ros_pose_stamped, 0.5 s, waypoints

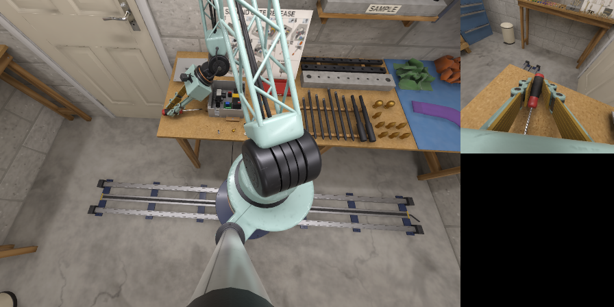R 593 15 856, 38 67 -64, 87 -49 0, 30. Base. Head -45 69. Camera 19 170 1557, 26 -26 -93, -71 -71 0
pose: {position: {x: 0.5929, y: 0.0149, z: 0.8557}, orientation: {x: -0.781, y: -0.457, z: -0.367, w: 0.214}}
gripper: {position: 0.0296}
base: {forward: 0.0000, left: 0.0000, turn_left: 0.000}
head: {pan: -0.787, tilt: 1.199}

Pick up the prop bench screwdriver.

pose: {position: {x: 0.5930, y: 0.0147, z: 0.8560}, orientation: {x: -0.781, y: -0.457, z: -0.367, w: 0.212}}
gripper: {position: 0.0519}
base: {forward: -0.0001, left: 0.0000, turn_left: 0.000}
